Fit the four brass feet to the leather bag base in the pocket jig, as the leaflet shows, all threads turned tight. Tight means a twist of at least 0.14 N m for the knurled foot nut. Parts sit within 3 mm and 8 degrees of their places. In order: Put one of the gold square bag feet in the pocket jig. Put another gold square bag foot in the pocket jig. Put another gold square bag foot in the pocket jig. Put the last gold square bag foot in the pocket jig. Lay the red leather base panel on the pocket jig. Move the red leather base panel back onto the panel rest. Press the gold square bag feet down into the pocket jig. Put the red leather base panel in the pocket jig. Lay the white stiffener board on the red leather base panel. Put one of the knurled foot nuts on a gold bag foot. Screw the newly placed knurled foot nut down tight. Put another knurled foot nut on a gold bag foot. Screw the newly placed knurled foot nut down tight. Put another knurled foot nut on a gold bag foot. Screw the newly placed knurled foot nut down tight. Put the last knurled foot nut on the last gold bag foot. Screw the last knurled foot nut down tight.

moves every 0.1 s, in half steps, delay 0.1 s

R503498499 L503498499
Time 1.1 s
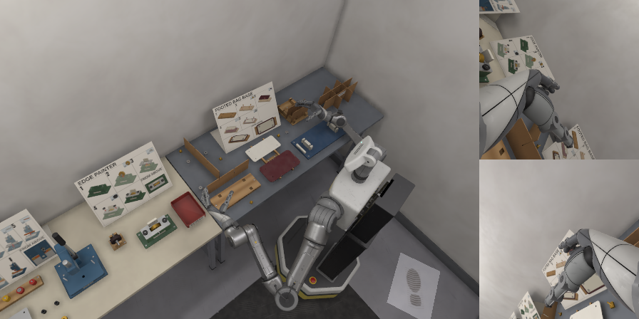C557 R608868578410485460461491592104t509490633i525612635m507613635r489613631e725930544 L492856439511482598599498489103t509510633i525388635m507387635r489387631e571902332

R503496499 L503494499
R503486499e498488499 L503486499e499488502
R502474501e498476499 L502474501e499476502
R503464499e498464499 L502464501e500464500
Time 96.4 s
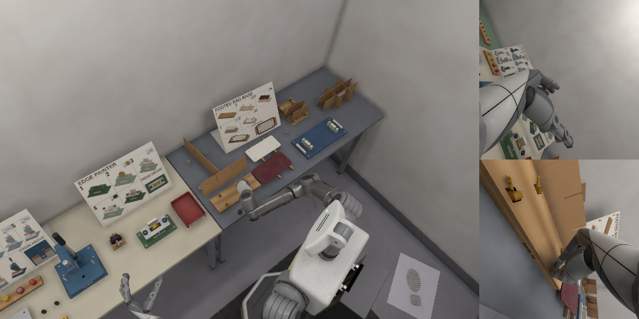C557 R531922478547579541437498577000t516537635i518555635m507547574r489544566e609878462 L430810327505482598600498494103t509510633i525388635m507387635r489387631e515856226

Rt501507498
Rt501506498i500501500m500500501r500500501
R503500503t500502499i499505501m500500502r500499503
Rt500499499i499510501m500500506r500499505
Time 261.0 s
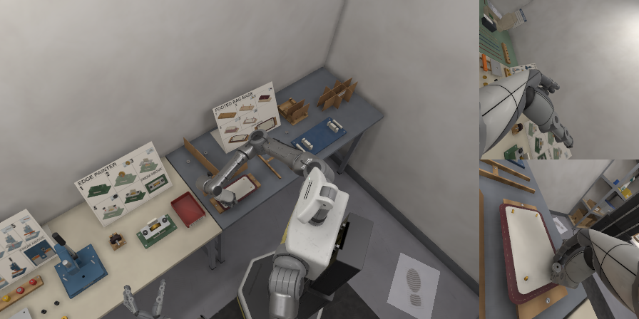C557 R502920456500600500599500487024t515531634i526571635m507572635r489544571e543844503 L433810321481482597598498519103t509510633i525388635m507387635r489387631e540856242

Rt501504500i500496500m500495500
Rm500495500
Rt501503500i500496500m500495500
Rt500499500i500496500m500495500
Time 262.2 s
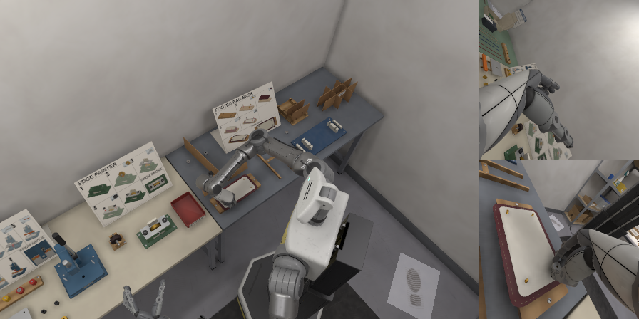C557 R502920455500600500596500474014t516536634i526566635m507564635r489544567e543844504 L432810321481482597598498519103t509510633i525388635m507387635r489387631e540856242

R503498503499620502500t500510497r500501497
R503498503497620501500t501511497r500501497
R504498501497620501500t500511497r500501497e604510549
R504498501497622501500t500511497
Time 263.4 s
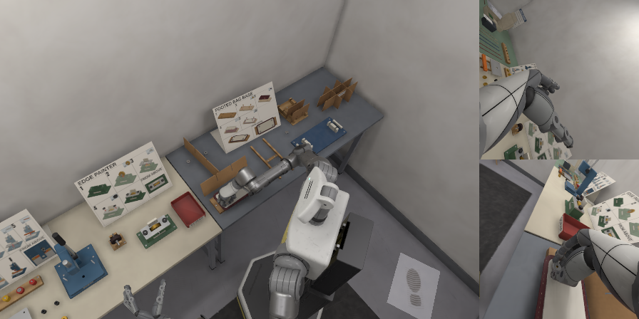C557 R502920456501600499403501475013t516535634i526565635m507564635r489547560e603873505 L433809321481483597598498519103t509510633i525388635m507387635r489387631e540855242

R500500500503624503500t500511497
R500500500504624501500t500511497
R503498499502622501500t500511497e446566339
R503498499503594499500t500511497m500496498
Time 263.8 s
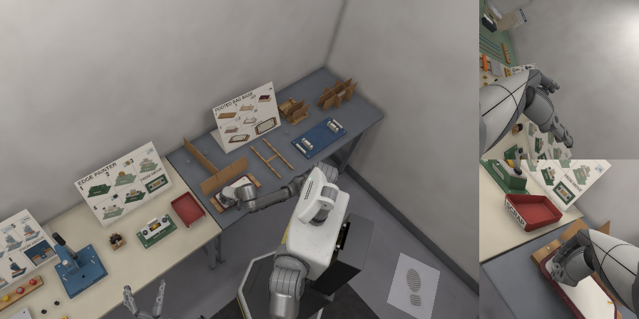C557 R502920456500600498420501560013t516535634i526565635m507564635r489547560e603896471 L433810321481482597598498519103t509510633i525388635m507387635r489387631e540855243

R503498499504548499500t500511497
Rt500511497
Rt500511497
R502498501t500511497
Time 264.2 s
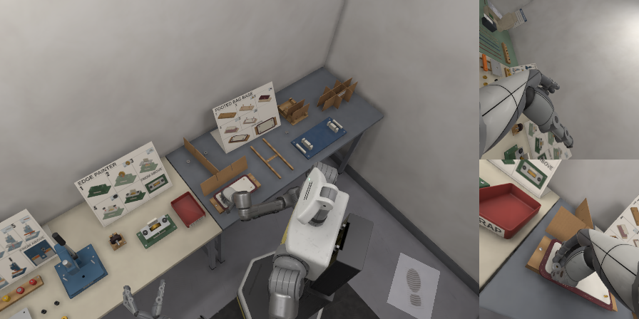C557 R502920455499600500443500582013t516535634i526565635m507564635r489547560e597901456 L432810321481483597598498519103t509510633i525388635m507387635r489387631e540856243

Rt500510497i499496499
R500498500500504500500t500504499i500498500m500498500
R502498501500506500500t500499500i500500499m500501500
R502498501500470500500i500501500
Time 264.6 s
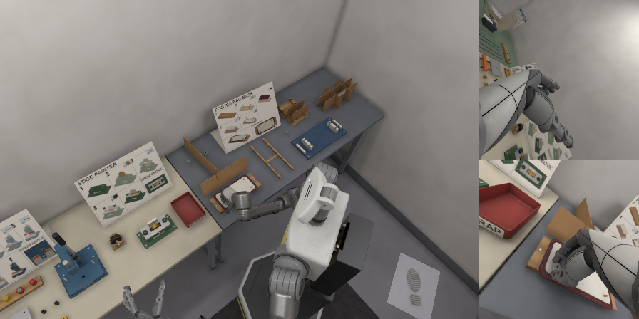C557 R502920455500600500444500583014t516535634i526566635m507564635r489547560e596901456 L433810321481482597598498519103t509510633i525388635m507387635r489387631e540856243

R501498503500420500500e542470604
R503498503500388500500t500499500i500501500m500501500
R506498502497378501500t500498500i500502500m500502500
R504498499497376501500t500497500i500503500m500504500e520402666
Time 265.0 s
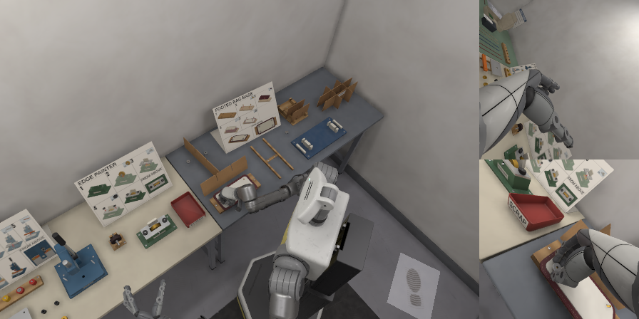C557 R502920455501600501407500538018t516532634i526567635m507566635r489547560e603896473 L433809321481482597598498519103t509510633i525388635m507387635r489387631e540856243

R502496501497378501500
R501496503496378499500i500502500m500504500r500498504
R503496503496378499500m500502500r500497507
R505496504496378501500r500497507e406352598
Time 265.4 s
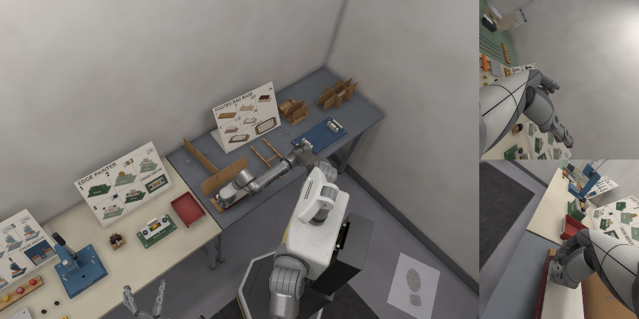C557 R502920455500600503413502451024t515530634i526570635m507571635r489545563e602873505 L432810321481482597598498519103t509510633i525388635m507387635r489387631e540856242

R502496505494380498500i500501500r500499506e390374561
R501494504495380496500
R501494503497380497500
R502494501497378497500r500500501
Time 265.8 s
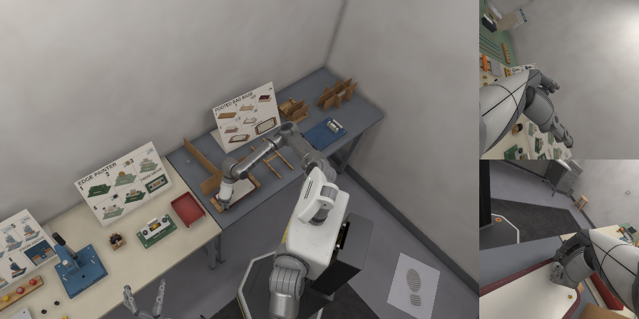C557 R502921456499600502472502404025t515530634i526571635m507571635r489543570e581847520 L433810321481482597598498519103t509510633i525388635m507387635r489387631e540856243

R501496498499378497500
R501496498499378497500r500500501
R503498499501376496500
R503496499501376496500
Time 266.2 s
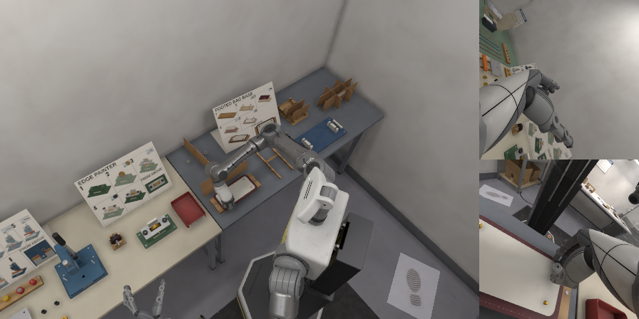C557 R502920456498600500556501417025t515530634i526571635m507571635r489543571e558843514 L432810321481482597598498519103t509510633i525388635m507387635r489387631e540855243

R500496500503380499500
R500496500503414499500
R502498501503460497500
hold
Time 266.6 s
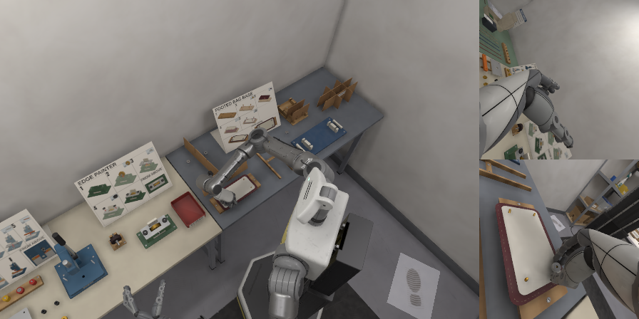C557 R502920456499600499599501483025t515530634i526571635m507571635r489544571e543842504 L432810321481482597598498519103t509510633i525388635m507387635r489387631e540855242

hold
Rt500501500m500499500
Rt501505500i500497500m500496500
Ri500496500m500495500
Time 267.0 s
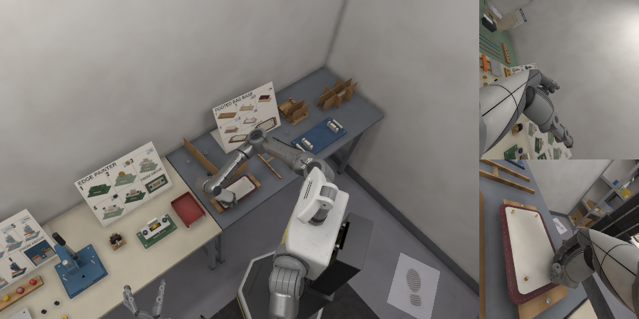C557 R502920456500600500599500487024t515530634i526571635m507570635r489544571e541842503 L433810321481482597598498519103t509510633i525388635m507387635r489387631e540855243

Rt501505500i500496500m500495500
Rt500502500i500496500m500495500
Rt500499500i500496500m500495500
Ri500495500m500500499
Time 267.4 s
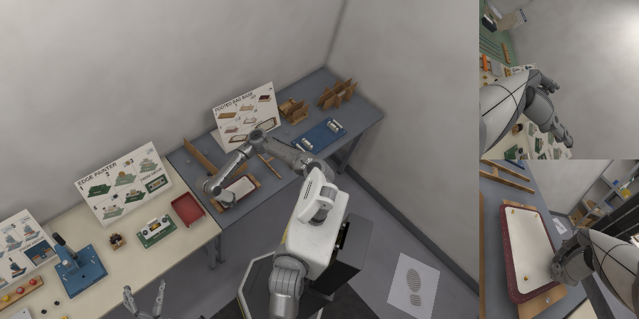C557 R502920456500600500599500487016t516534635i526566635m507565636r489544571e541842503 L433810321481482597598498519103t509510633i525388635m507387635r489387631e540855242

Rt501506499i499500500m500498499
Rt501511497i499499499m500497498r500500498
Rt501512497i499498499m500495499r500500497
R502498501499502502500t501509497r500500497
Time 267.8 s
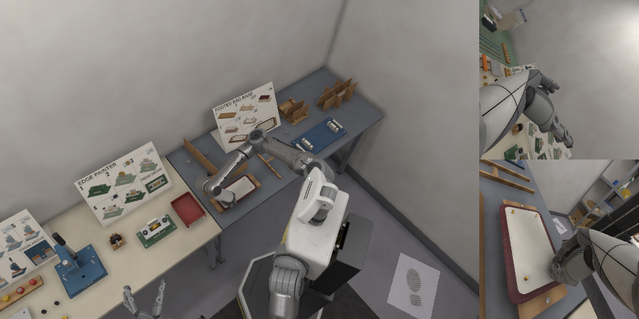C557 R502920456500600500599500487014t516535634i526566635m507565636r489544570e541842503 L432810321481482597598498519103t509510633i525388635m507387635r489387631e540855242

R504498501499534502500t501508498i499496499m500495498r500500497
R504500501500582500500t500508498r500500497e542506532
R504500501500612500500t501509498i499495498m500494497r500500497
R504498501499620502500t501510497r500501497
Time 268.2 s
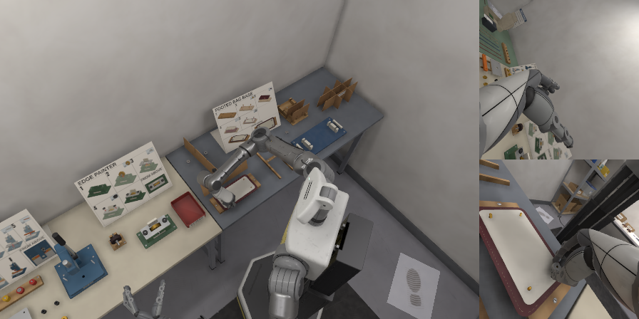C557 R502920455500600501587501451014t516535634i525566636m507565636r489544566e546842506 L432810321481482597598498519103t509510633i525388635m507387635r489387631e540855242

R504498501497622501500t501512497r500501497
R503498503497622501500t501513497i499495499r500501497e603506551
R504500501497622501500t501512497m499494498r500501497
R504500501499622504500t501512497
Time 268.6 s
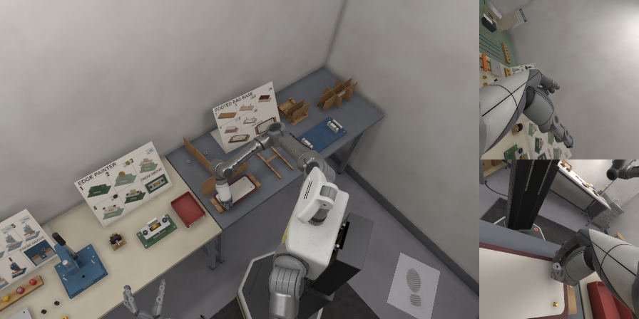C557 R502920456501600502517501402014t516535634i526566635m507565635r489545562e565845516 L433809321481482597598498519103t509510633i525388635m507387635r489387631e540855242

R504500501499622504500t501512496r500501499
R504500499497620503500t501512496r500501499e619566493
R503500499497620503500t501511497i499494498
R503498497499622504500t500511497
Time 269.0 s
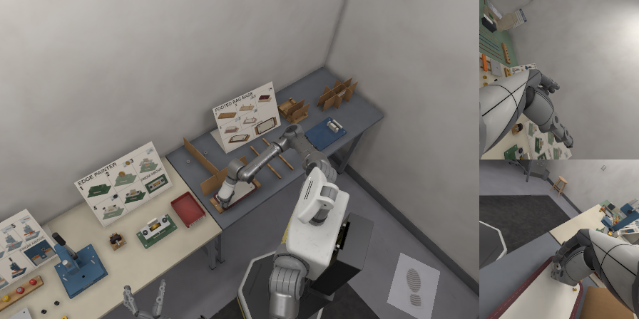C557 R502920456501600501444502417013t516536634i525566636m506564636r489546561e588851519 L433810321481482597598498519103t509510633i525388635m507387635r489387631e540855242

R503498497501622504500t500511497e588650387
R503500499502622505500t500512496i499495498
R500500500503624503500t500512496
R500498500504624501500t500512497e491610338
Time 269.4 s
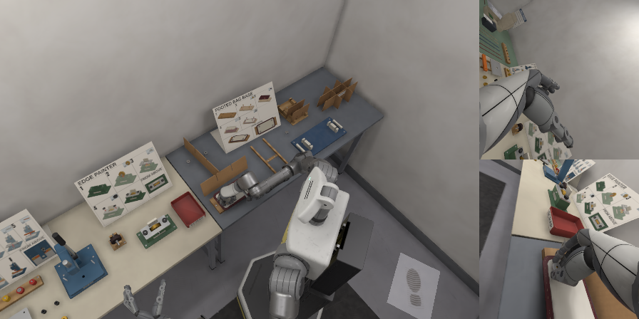C557 R502920456500600499400500501013t516535634i525565635m506564636r489546560e605880498 L433809321481483597598498519103t509510633i525388635m507387635r489387631e540855242

R502498501502622501500t500512497
R503498499502620501500t500512497e445564343
R503498497504588499500t500513497m500495498
R503498499504540499500t500512497
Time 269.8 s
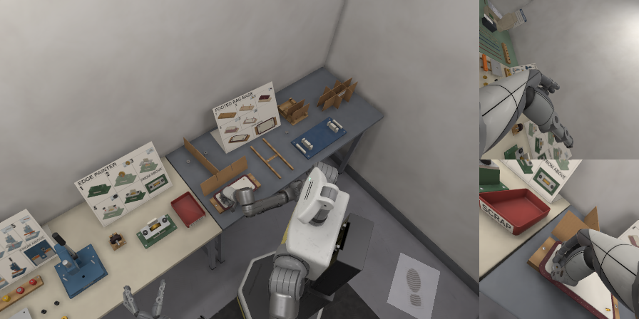C557 R502920455499600498436501577013t516535634i525565635m506564636r489546560e599899465 L432810321481482597598498519103t509510633i525388635m507387635r489387631e540856243

Rt500512497
Rt500511497i499496499
Rt500508497i500497499m500496498
Rt499508497
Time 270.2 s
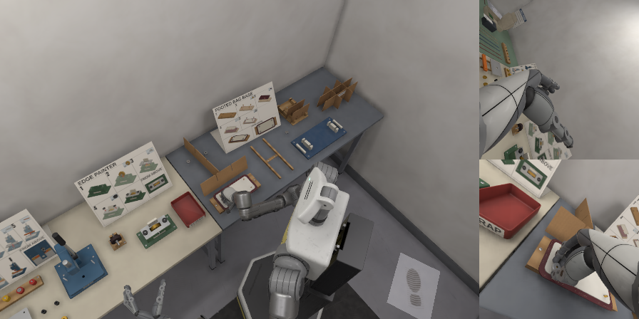C557 R502920455499600500443500582014t516535635i525565635m507564636r489546560e596900459 L433810321481483597598498519103t509510633i525388635m507387635r489387631e540856243

R500498500500502500500t500506498i500498499m500497499
R502498501500506500500t500502500i499500500m500499500
R502498501500492500500t500500501i499501500m500501500
R502498501500444500500t500499500e528480571
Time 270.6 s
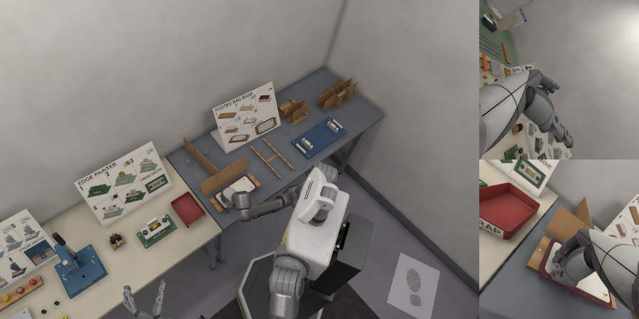C557 R502920455500600500444500583015t516534635i526566635m507565636r489546560e595900458 L432810321481482597598498519103t509510633i525388635m507387635r489387631e540856243

R501498503500400500500i500501500m500501500
R503498503500382500500t500499500i500501500m500501500e547432656
R504498501497378501500t500497500i500504500m500504500
R504498499497376501500t499496499i500505500m500506499r500498504
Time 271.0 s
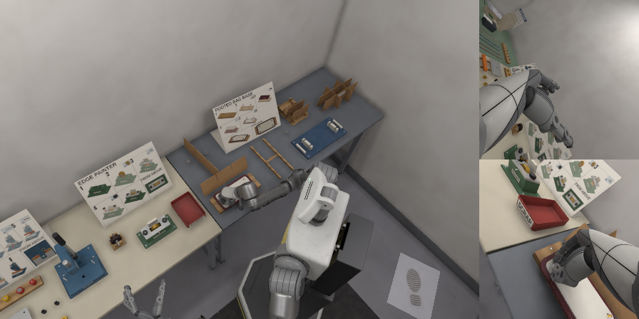C557 R502920455501600502404500527019t515532635i525567635m507566636r489546560e603892479 L433809321481482597598498519103t509510633i525388635m507387635r489387631e540856243

R504496499496378501500t500497499i500503500r500497507
R504496501496378501500t500499500m500502500r500497507
R503496503496380499500r500499506
R502494505496382499500t500501500r500500504
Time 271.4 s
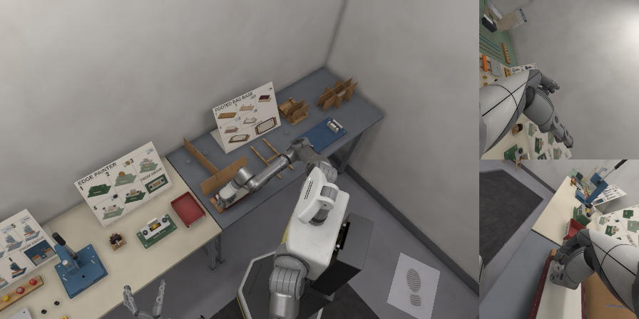C557 R502920455500600502419501441027t515529634i525571635m507572635r489543567e600867510 L433810321481482597598498519103t509510633i525388635m507387635r489387631e540856243

R502494507496384499500r500501503e384388540
R501494504497384497500
R501494498497380497500r500500501
R501496498497378497500
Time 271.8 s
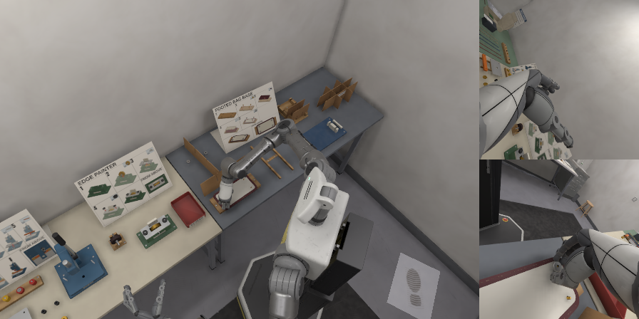C557 R502920456499600502491502400025t515530634i525571635m506571635r489544571e577844521 L433810321481483597598498519103t509510633i525388635m507387635r489387631e540856243

R501496496498376495500
R503496499499378496500
R503498499501378498500
R503498499503378499500
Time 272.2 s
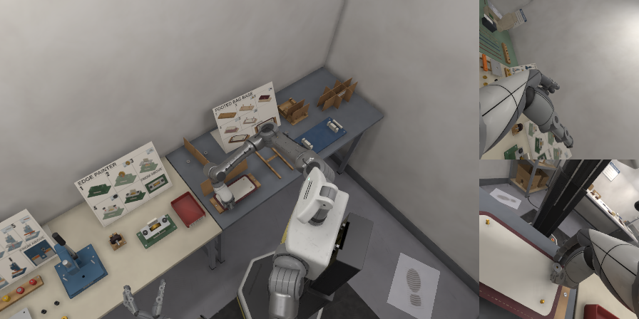C557 R502920456498600499572500431025t515530634i525571635m506571635r489543571e555841513 L432810321481482597598498519103t509510633i525388635m507387635r489387631e540856243

R502498501505388498500e422486445
R502498501505432498500
R502498501503474499500
hold
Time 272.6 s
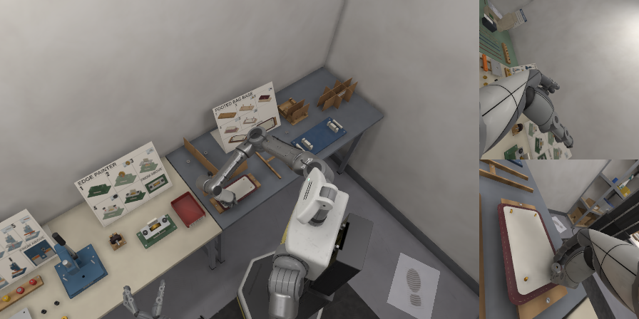C557 R502920455499600500599501485025t515530634i525571635m506571635r489543571e541839504 L432810321481482597598498519103t509510633i525388635m507387635r489387631e540856242

hold
hold
Ri500501500m500499500
Rt501504500i500497500m500496500
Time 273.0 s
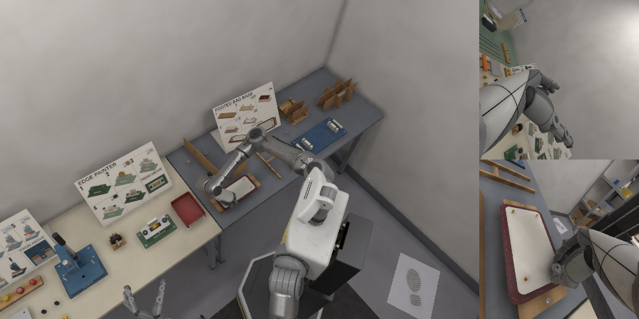C557 R502920456500600500599500488025t515530634i525571635m506571635r489543571e540839504 L433810321481482597598498519103t509510633i525388635m507387635r489387631e540856242

R502498501t501505500i500496500m500495500
Rm500495500
Rt501504500i500496500m500495500
Rt500499500i500496500m500495500
